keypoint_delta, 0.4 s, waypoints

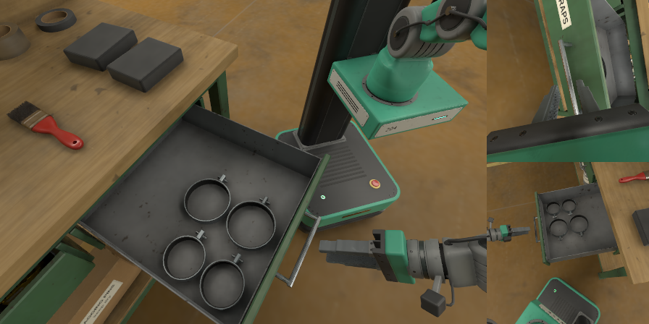R 174 546 130, -79 57 21, -51 -81 29, 32. Camera 629, -1 83 55, 100 2 0

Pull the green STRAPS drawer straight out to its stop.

R532434493543544475497513502
